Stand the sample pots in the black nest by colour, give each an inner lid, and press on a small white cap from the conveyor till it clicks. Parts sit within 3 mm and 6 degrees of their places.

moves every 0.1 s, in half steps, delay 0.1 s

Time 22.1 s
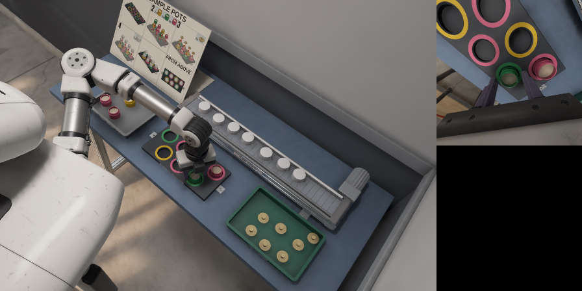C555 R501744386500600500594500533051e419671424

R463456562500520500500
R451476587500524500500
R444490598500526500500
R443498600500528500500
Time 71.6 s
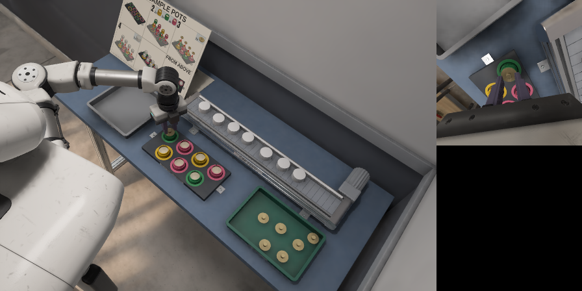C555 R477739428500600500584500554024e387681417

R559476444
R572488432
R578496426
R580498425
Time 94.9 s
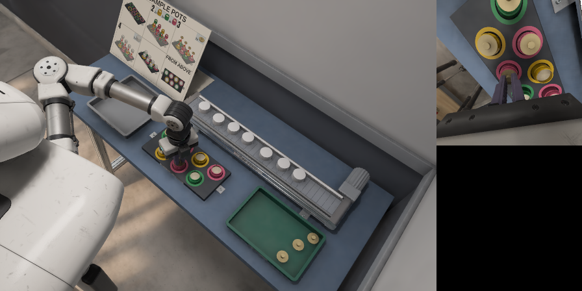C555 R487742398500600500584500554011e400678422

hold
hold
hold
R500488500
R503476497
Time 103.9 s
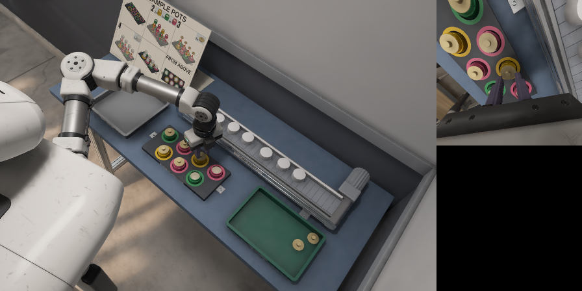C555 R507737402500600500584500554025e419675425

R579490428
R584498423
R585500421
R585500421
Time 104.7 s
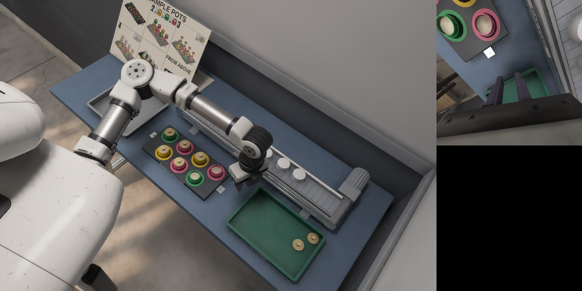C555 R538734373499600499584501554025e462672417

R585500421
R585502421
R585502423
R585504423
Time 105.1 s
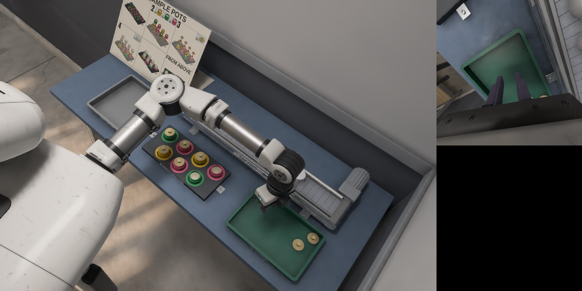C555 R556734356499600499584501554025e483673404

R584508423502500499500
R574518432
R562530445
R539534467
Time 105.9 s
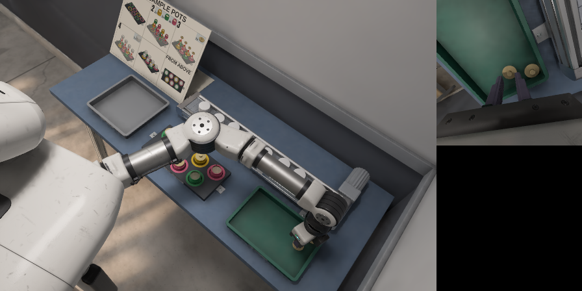C555 R581741334500600500584500554025e504680381

hold
R501518502
R502532499
R500534500
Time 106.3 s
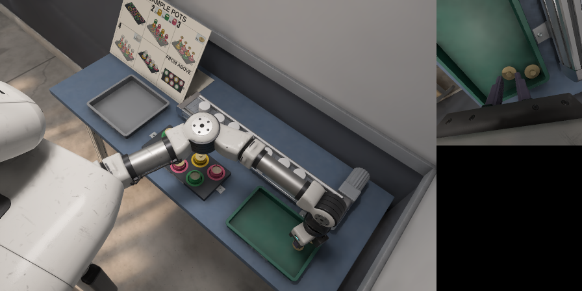C555 R581744334500600500584500554025e504681381

R500522500
hold
R500504500
R500502500500500500476
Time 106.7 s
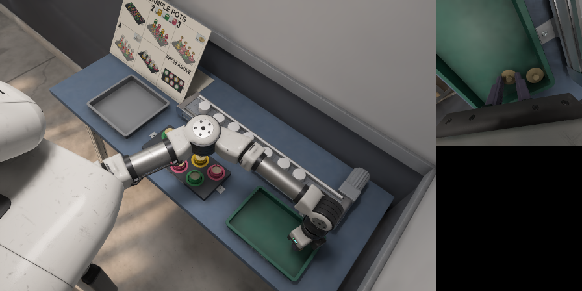C555 R581748334500600500584500554025e504683381

hold
hold
hold
hold
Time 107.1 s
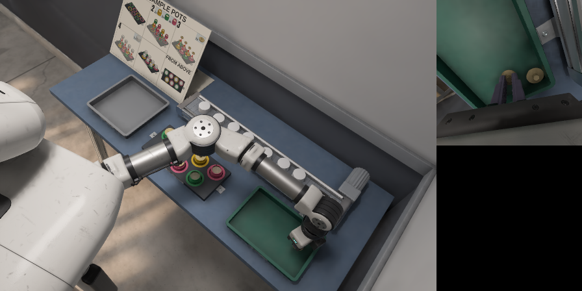C555 R581748334500600500584500554012e504683381

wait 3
R500488500
R498472501
R493448505
R482434514
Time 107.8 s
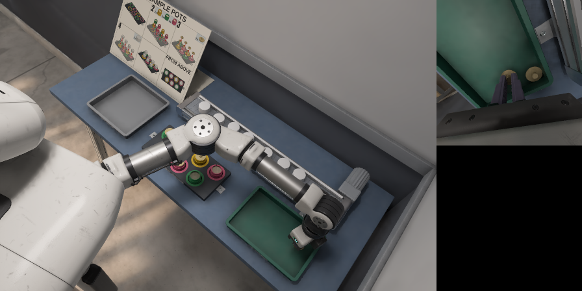C555 R581745334500600500584500554011e504682381

R452442532
R424464552
R410482560
R406492561
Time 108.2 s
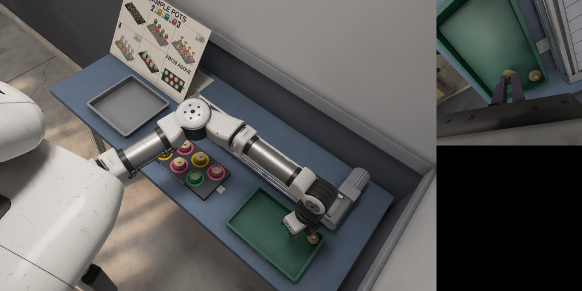C555 R574735338500600500584499554011e496675391

R404498562
R404500562498500501500
R404500562
R404500562
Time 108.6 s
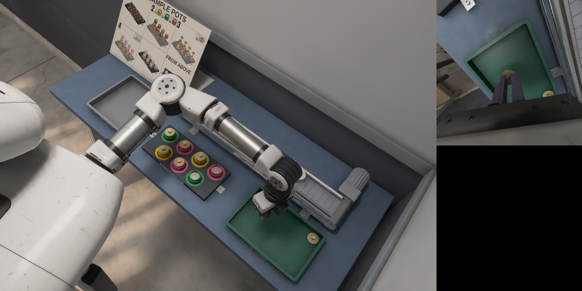C555 R554733351500600500584499554011e479671407

R404500562
R404500562
R404500562
R406500561
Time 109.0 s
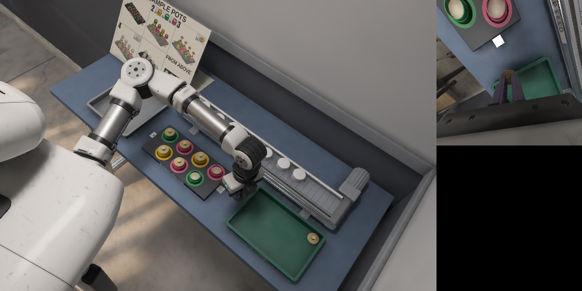C555 R532733366501600500584500554011e457670418

R406502561
R408504561
R415510556e390518512
R428514546
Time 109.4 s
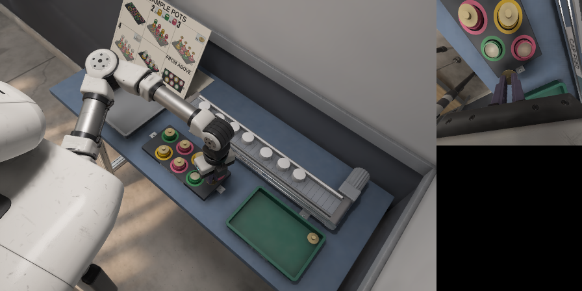C555 R514733377500600500584500554011e433671424

R454520529
R478522515
R491514506
hold
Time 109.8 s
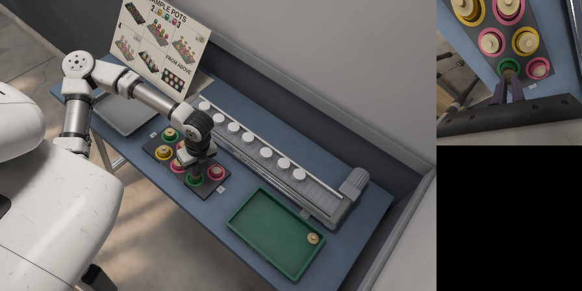C555 R501737386500600499584500554011e419674424

R500500500
hold
hold
hold
R501510497
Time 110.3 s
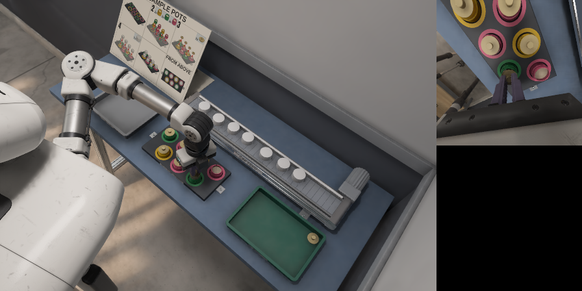C555 R501738386500600500584500554011e419675424

R501518497
R501520497
R500514500499500498514
R500506500
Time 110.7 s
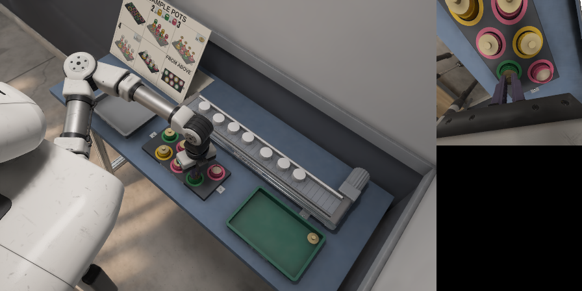C555 R501741386500600500584500554011e420676425

hold
hold
hold
hold
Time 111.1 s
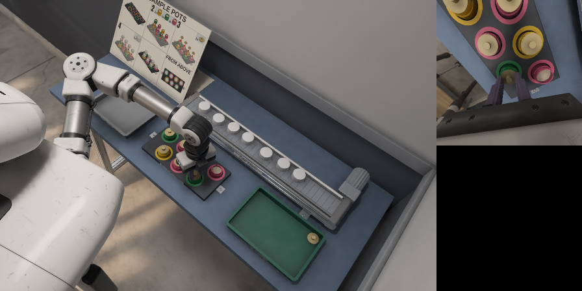C555 R501742386500600499584500554025e419676425

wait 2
R500488500
R504474499503502501496
R527466487503510501500
R555466471500518500500
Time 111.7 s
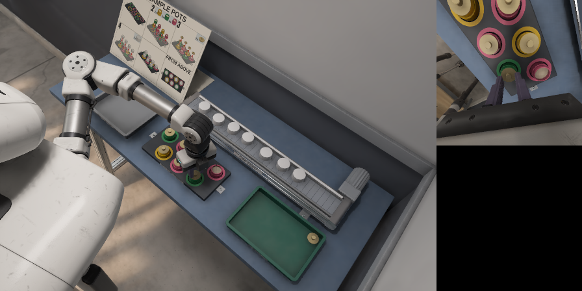C555 R502738385500600500585500553023e419675425

R581476459498528501500
R595490453500534500500
R602498448500538500500
R604500448500538500500
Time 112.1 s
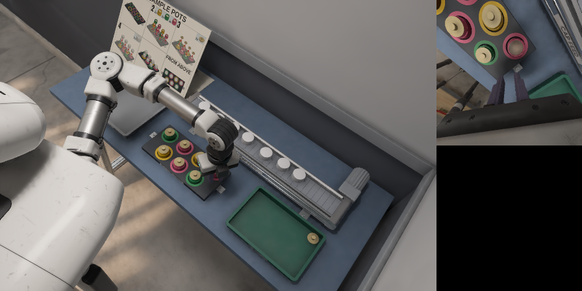C555 R519734377500600500594500534021e438673424

R604500448500538500500
R604502448499538498500
R604500448499538498500
R602502448499538498500
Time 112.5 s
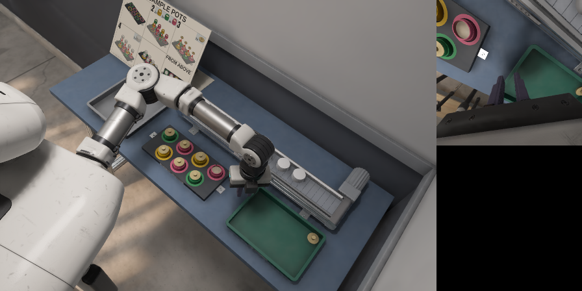C555 R539734367499600500600501510021e463675417

R602502448499538498500
R604502448499538498500
R605500449502538499500
R605502449502536499500
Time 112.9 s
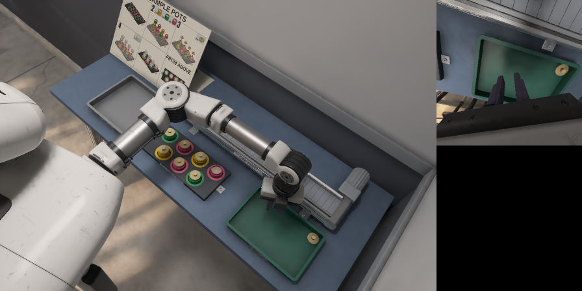C555 R563734354499600499598500478021e484678404

R605504449499536498500
R601508451499538498500
R592520455499538498500
R576530463499538498500
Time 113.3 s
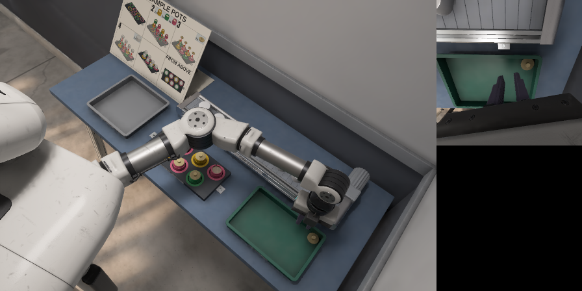C555 R582734344499600499590501456021e501681385

R548534479501532497500
R521530494501524497500
R507518501499514498500
hold
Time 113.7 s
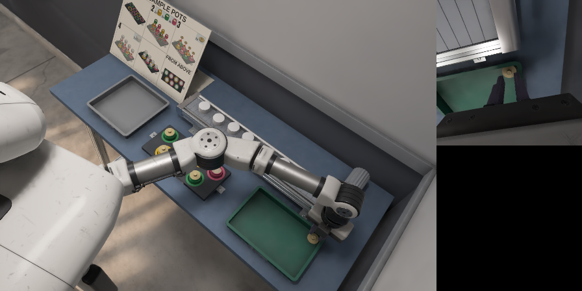C555 R593740339500600500577500436021e509686373

hold
hold
R500500500502500499495
hold
hold
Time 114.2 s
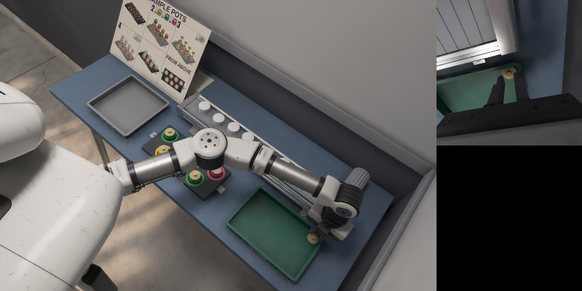C555 R593741339500600500576500434021e509686373

hold
R498508501
R498524501500498500500
R498534501
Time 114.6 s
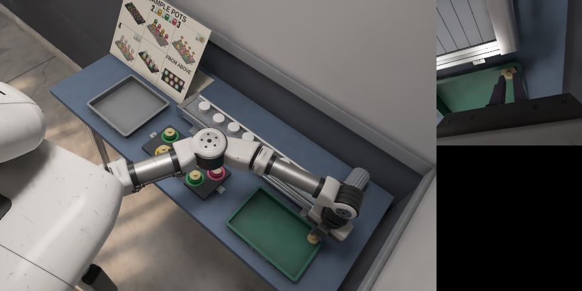C555 R593742339500600500576500434016e509686373

R500528500
R499516498
R499508498
R500502500
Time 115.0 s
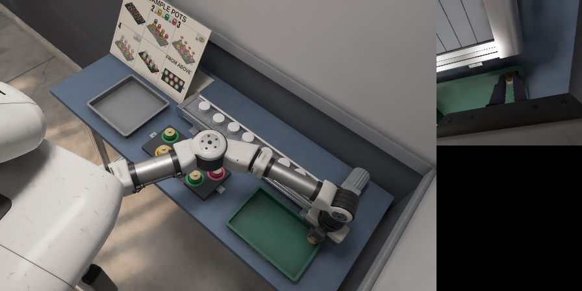C555 R593747339500600500576500435016e509689374

hold
R500500500500500500485
R500500500
hold
hold
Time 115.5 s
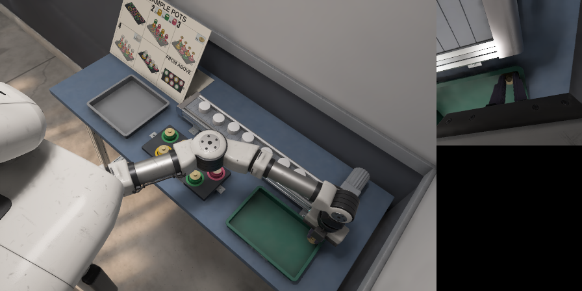C555 R593748339500600500576500435016e509689374

hold
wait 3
R500488500
R498474501
R495452504
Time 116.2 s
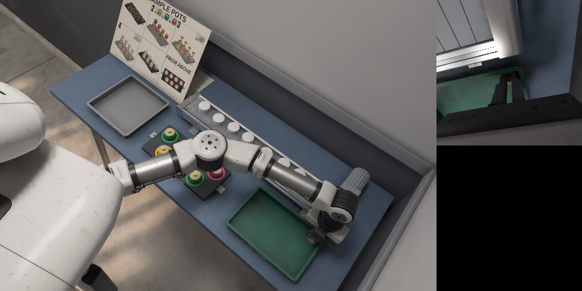C555 R593747339500600500576500435011e509689374

R486438512
R459442532
R429460550
R415480562
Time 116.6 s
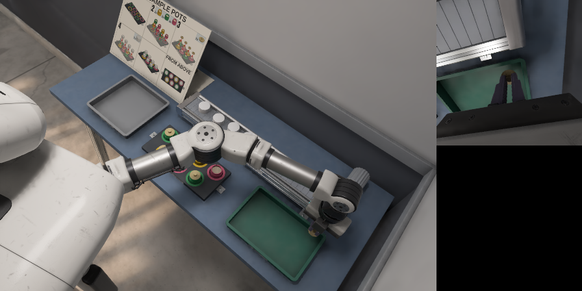C555 R589736342500600500576500435011e506683379

R411492564
R411498564
R411498564
R409500564
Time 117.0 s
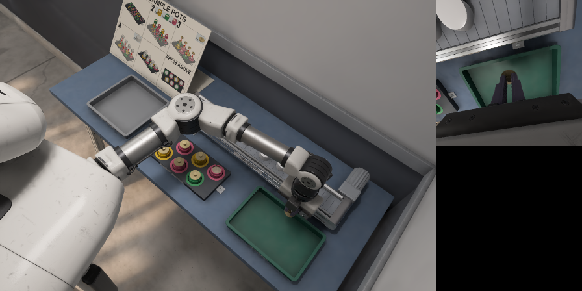C555 R571733355501600501576500435011e491680398

R409500564
R409500564
R411500564
R411502564
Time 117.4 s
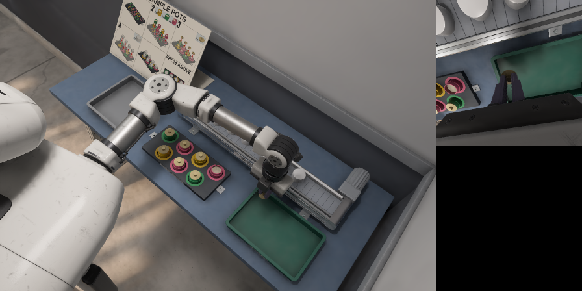C555 R552733368500600500576500435011e473678413

R411502564
R409502562498500501500
R411502562
R421508555
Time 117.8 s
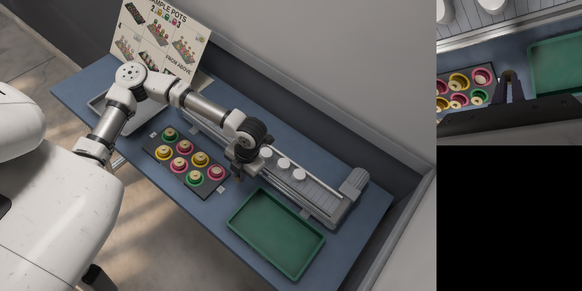C555 R533733382500600500576500435011e451679422

R435514548
R458520530
R480520514
R495514504
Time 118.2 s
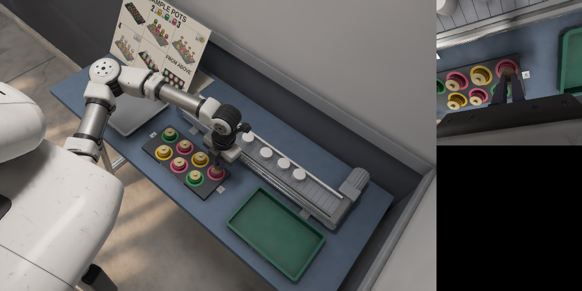C555 R519736392500600500576500435011e435681426

hold
hold
hold
R500510500
R499520498
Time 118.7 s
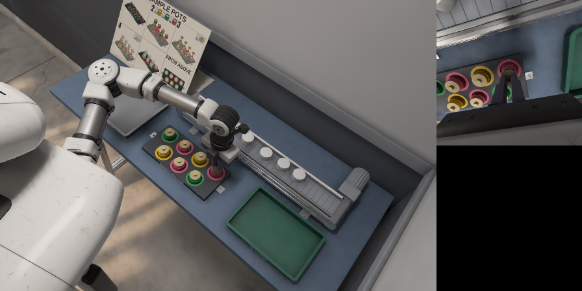C555 R518738392500600500576500435011e434682426

R499520498
R500514500502500499513
hold
R500502500500500500500
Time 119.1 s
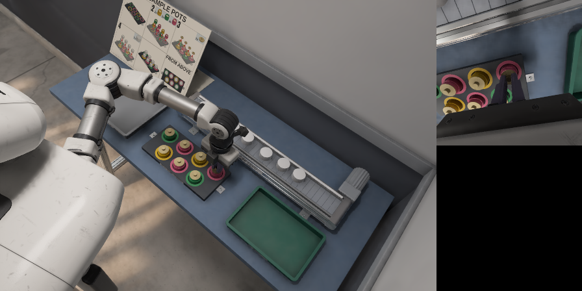C555 R518741392500600500576500435011e434683426

hold
hold
hold
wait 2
R498488501e498502501
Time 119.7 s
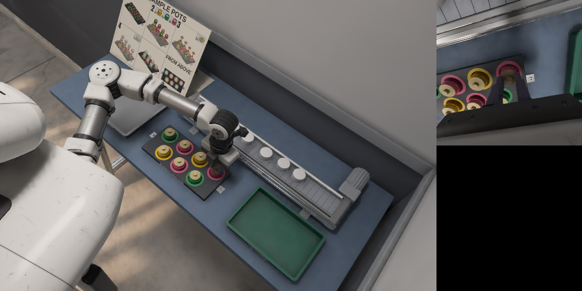C555 R518742392500600500576500435024e434683426

R500472500500500500529
R507450506
R517432517
R538434541
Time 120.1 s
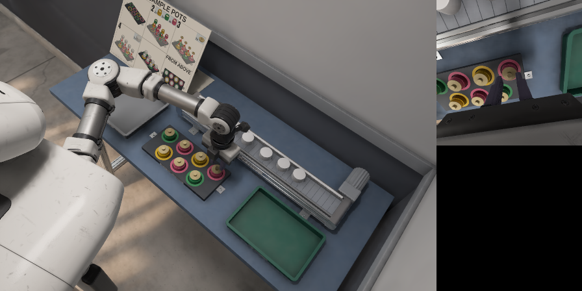C555 R519736393500600500576500435027e434682426

R559448561
R572472572
R577490575
R572502572
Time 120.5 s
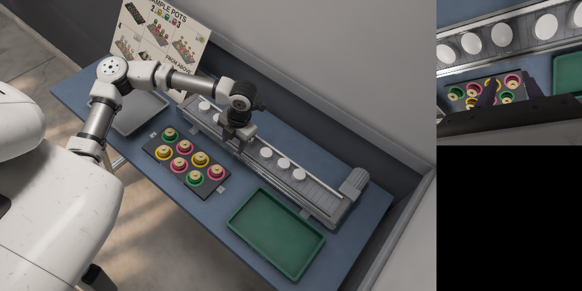C555 R530725404500600500576500435053e442677424

R562506563
R544508545
R526510526
R511508511
